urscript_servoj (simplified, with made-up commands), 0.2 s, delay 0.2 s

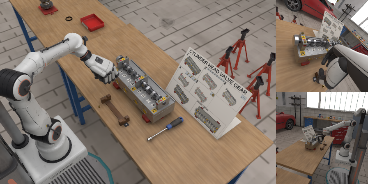R joints -30 -13 124 -63 80 75, 472 85 125, 1 0 -100, 61 -79 1, 6, tips 24 47 155, 25 87 157, 9 62 105, -14 57 93, -30 55 85. Torso joints 377. Base. Camera -43 -783 1178, 43 49 -76, 75 -66 0
servoj([-0.5168, -0.2185, 2.1696, -1.1018, 1.3929, 1.3106])
rq_move(243)
set_thumb([0.024, 0.047, 0.155])
set_index([0.025, 0.087, 0.157])
set_middle([0.009, 0.062, 0.105])
set_ring([-0.014, 0.057, 0.093])
set_little([-0.030, 0.055, 0.085])
set_torso([0.377])
set_base([0.000, 0.000, 0.0000])

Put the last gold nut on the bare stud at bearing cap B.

servoj([-0.5626, -0.2251, 2.2753, -1.1176, 1.5667, 1.5591])
rq_move(244)
set_index([0.025, 0.086, 0.157])
set_middle([0.009, 0.062, 0.106])
set_little([-0.030, 0.056, 0.084])
set_base([0.000, 0.000, 0.0003])
